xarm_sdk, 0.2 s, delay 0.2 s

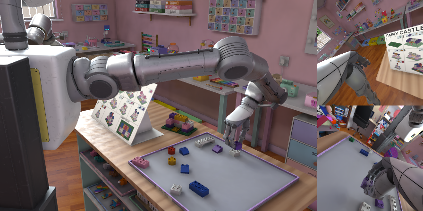R 292 -691 98, 0 -1 -100, -56 83 0, 25, tips 15 29 134, 25 70 135, 7 70 135, -11 47 60. L 552 107 315, 0 0 -100, -100 0 0, 104, tips 9 10 133, 25 -112 135, 6 -113 135, -11 -113 131. Base. Camera -726 -490 634, 93 10 -36, 10 -99 0
right.set_servo_cartesian([292.2, -690.8, 98.0, -179.8, -0.2, -146.1])
right.set_gripper_position(205)
right.move_thumb(15.0, 29.1, 133.9)
right.move_index(25.1, 70.1, 135.4)
right.move_middle(7.5, 70.4, 134.8)
right.move_ring(-10.7, 46.9, 60.3)
left.set_servo_cartesian([551.9, 106.6, 315.2, 179.9, 0.1, -90.0])
left.set_gripper_position(850)
left.move_thumb(8.8, 9.9, 133.1)
left.move_index(24.9, -112.4, 134.9)
left.move_middle(6.5, -112.6, 135.3)
left.move_ring(-11.3, -113.2, 131.3)
base.move(0.0, 0.0, 0.0)

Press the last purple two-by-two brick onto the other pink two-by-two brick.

right.set_servo_cartesian([382.8, -635.5, 106.7, -180.1, 0.0, -138.0])
right.set_gripper_position(85)
right.move_thumb(19.8, 71.6, 114.2)
right.move_index(22.1, 47.0, 126.4)
right.move_middle(5.7, 50.9, 125.4)
right.move_ring(-10.7, 46.3, 60.4)
left.set_servo_cartesian([551.9, 106.8, 315.2, 179.8, 0.1, -90.0])
base.move(0.0, 0.1, 0.0)
